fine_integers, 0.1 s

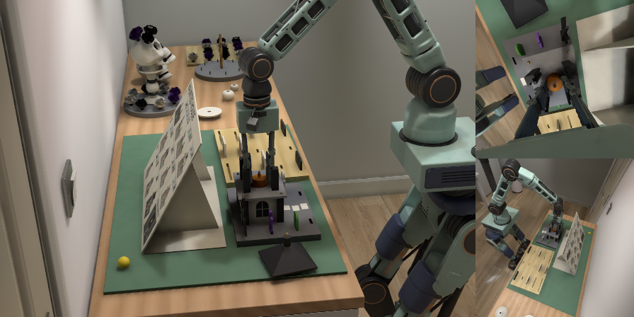R 488 112 132, 0 -1 -100, 100 3 0, 35. Base. Camera 637 1653 918, -6 -90 -43, -100 8 -4
48843,11249,13229,21843,22495,-179,3463,0,0,0

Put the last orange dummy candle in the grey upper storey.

48850,11257,13231,21841,22492,-173,4882,-9,7,1
